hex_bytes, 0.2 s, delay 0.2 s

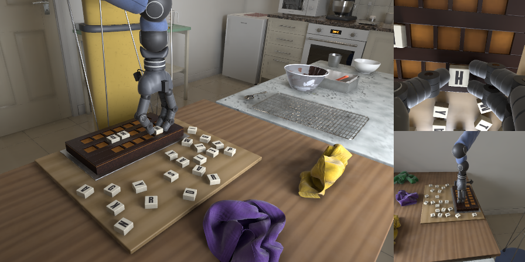R -107 406 809, 1 100 -1, 66 0 75, 24, tips 0 -24 176, 15 22 178, -15 22 178. Base. Camera 475, 2 46 89, 100 -4 0

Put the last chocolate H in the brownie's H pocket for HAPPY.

800800800800800800CE78007EF80280081A80080081E802800800800
